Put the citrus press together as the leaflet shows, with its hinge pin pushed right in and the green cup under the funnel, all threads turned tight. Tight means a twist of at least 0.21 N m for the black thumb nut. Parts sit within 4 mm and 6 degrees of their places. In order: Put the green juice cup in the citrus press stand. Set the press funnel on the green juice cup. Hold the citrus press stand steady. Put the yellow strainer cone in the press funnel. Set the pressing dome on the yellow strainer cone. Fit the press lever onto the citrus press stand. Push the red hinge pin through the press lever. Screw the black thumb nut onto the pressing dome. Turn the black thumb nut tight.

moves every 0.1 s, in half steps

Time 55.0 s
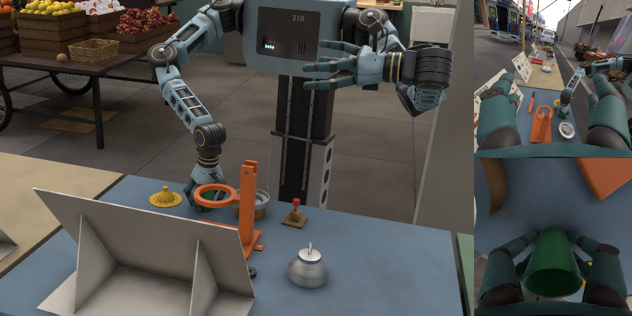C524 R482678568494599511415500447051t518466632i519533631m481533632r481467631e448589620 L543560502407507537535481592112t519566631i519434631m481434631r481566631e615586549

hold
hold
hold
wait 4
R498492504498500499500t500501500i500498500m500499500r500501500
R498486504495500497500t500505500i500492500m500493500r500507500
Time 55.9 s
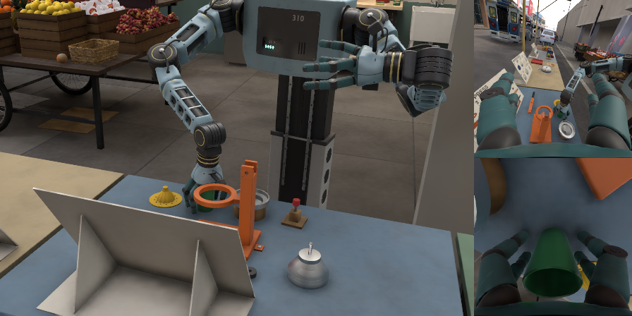C524 R482678568494599510415500447071t518456631i519543631m481543631r481456631e448589620 L543560502407507537535481592112t519566631i519434631m481434631r481566631e615586549

R498478504485500490500t500500499i500499500m500500499r500501500
R498474504475500483500t500500499m500501500
R497476505463500475500t500499500r500498500
R496480507454500471500m500501500
R496488509450500466500
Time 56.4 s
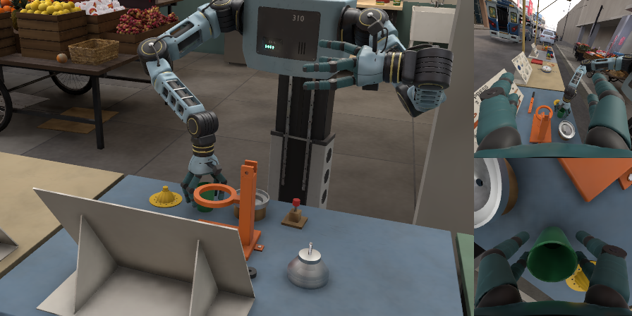C524 R482674568506599491415500447068t518457631i519542631m481543631r481458631e438587630 L543560502407507537535481592112t519566631i519434631m481434631r481566631e615586549

R496492509446500465500
R496496507446500465500
R496498507446500465500
R496502509446500465500
R496502509444500464500
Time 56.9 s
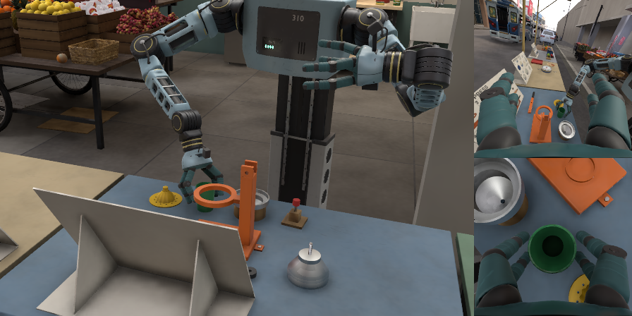C524 R482672568529584454415500447068t518458631i519542631m481542631r481458631e431588650 L543560502407507537535481592112t519566631i519434631m481434631r481566631e615586549

R496504509444500464500
R496506509443500465500
R496508507445500466500
R496508507445500466500
R497508505445500466500
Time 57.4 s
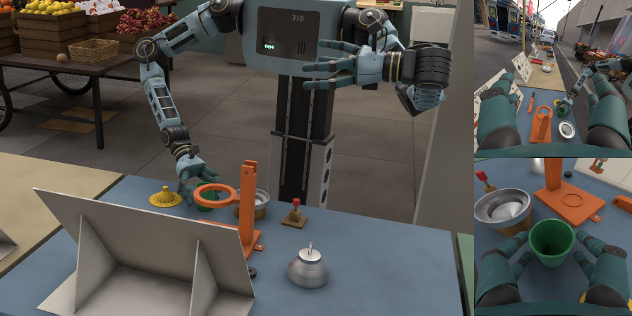C524 R481673568547550427416500446068t518458631i519542631m481542631r481458631e432592658 L542560502407507537535481592112t519566631i519434631m481434631r481566631e615586549

R497508505449500468500
R499506506458500473500
R501504507469500481500
R502502505483502489500
R501500503491502496500
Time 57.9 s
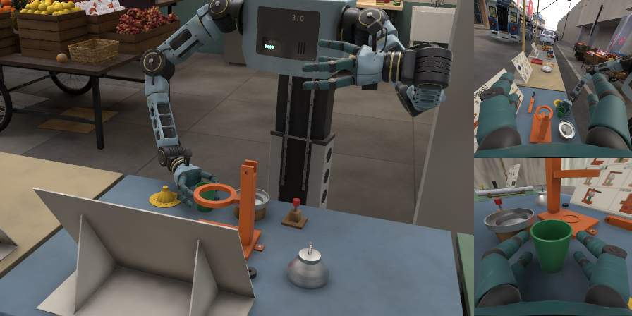C524 R481673569553518417416500446068t518458631i519542631m481542631r481458631e438600656 L542560502407507537535481592112t519566631i519434631m481434631r481566631e615586549

hold
hold
hold
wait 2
Rt500512500i500488500m500488500r500511500
hold
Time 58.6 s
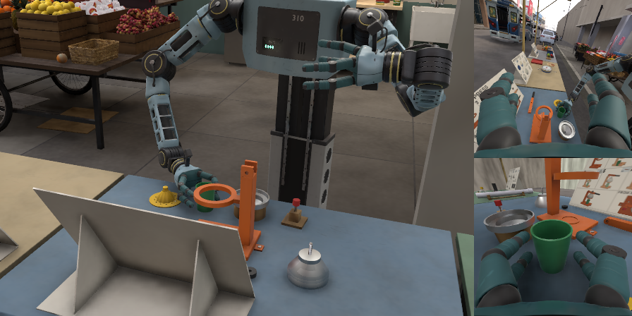C524 R481673569553517417415500447063t518460631i519540631m481540631r481459631e438601656 L543560502407507537535481592112t519566631i519434631m481434631r481566631e615586549

Rt500512500i500488500m500488500r500511500
Rt500501500i500500499m500495500r500505500
Rt500499500i500501500m500499500r500505500
Rt500503499i500496499m500496499r500504499
Rt500510498i500486498m500488497r500512497
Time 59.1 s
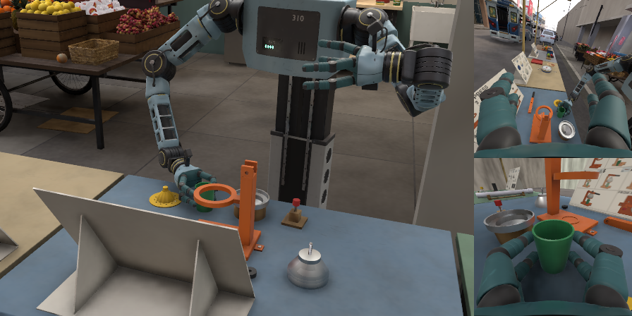C524 R481673569552517417415500447050t518468631i519534631m481531631r481469631e438601656 L543560502407507537535481592112t519566631i519434631m481434631r481566631e615586549

Rt500515497i500478496m500479495r500519495
R502488501t500516497i500476495m500477494r500522494
R500470500500502500500
R500460487500506500500
R500464469498510499500
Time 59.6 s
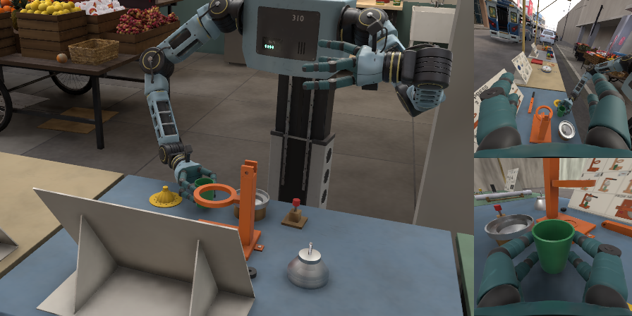C524 R481669567551517416414500449047t518469631i519533631m481530631r481471631e436599658 L542560502407507537535481592112t519566631i519434631m481434631r481566631e615586549

R506474447498514499500i500477494
R516480427498518499500
R519488411500520500500
R521498399500522500500
R519508402500518500500
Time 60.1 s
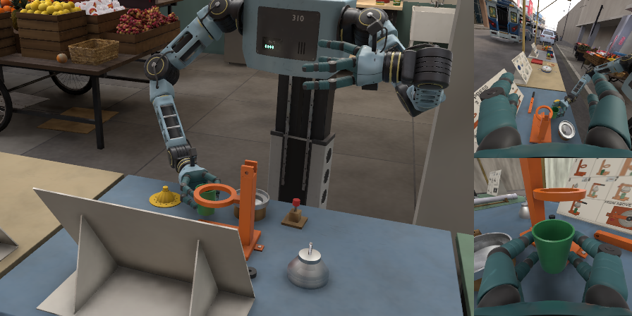C524 R484666550540516410408500460047t518469631i519533631m481530631r481471631e441603653 L542560502407507537535481592112t519566631i519434631m481434631r481566631e615586549

R519510416502514501500
R518508442502510501500
R511502468
hold
hold
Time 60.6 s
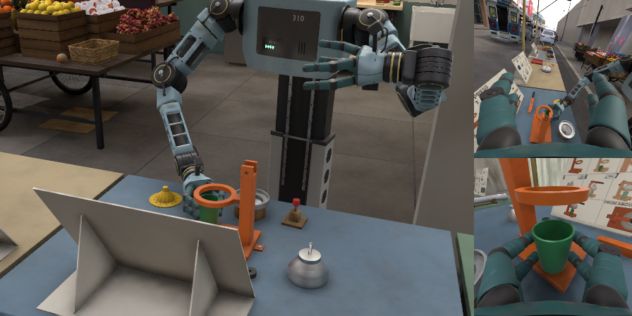C524 R486667539535517408406500465047t518469631i519533631m481530631r481471631e448608645 L543560502407507537535481592112t519566631i519434631m481434631r481566631e615586549

hold
hold
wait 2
R505500494
R509498482501500503500
R513498469
